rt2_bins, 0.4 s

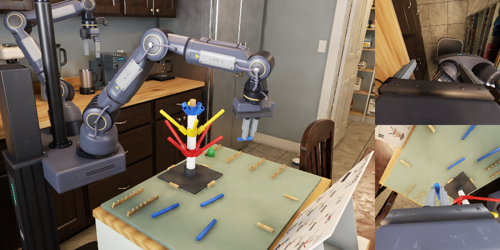R 318 -653 245, 10 15 -98, -86 51 0, 10. L 250 250 407, 0 0 -100, 0 -100 0, 110. Base. Camera -404 -1168 580, 64 70 -33, 74 -67 2

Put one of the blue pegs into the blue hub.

0 123 154 170 105 140 178 255 128 128 128 128 128 128 0 128 128 128
